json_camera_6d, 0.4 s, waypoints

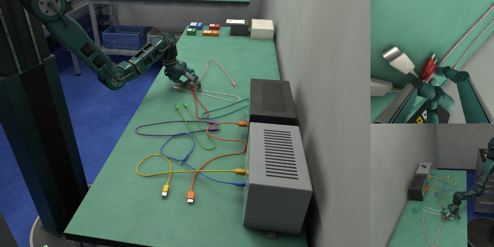R 48 -171 1380, 75 50 44, 65 -67 -36, 25, tips 0 28 99, 14 8 152, -16 9 153. Base. Camera 1488, -1 -83 -56
{"arm": {"position": [0.048, -0.171, 1.380], "rotation": [-0.115, -0.553, 0.825, 0.653, -0.668, -0.357], "gripper": 0.025, "thumb": [0.000, 0.028, 0.099], "index": [0.014, 0.008, 0.152], "middle": [-0.016, 0.009, 0.153]}, "base": [0.000, 0.000, 0.000]}

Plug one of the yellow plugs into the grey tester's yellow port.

{"arm": {"position": [0.032, -0.183, 1.370], "rotation": [-0.113, -0.551, 0.827, 0.659, -0.664, -0.352], "gripper": 0.018, "thumb": [0.000, 0.029, 0.106], "index": [0.014, 0.008, 0.152], "middle": [-0.006, 0.004, 0.148]}, "base": [0.000, 0.000, 0.000]}
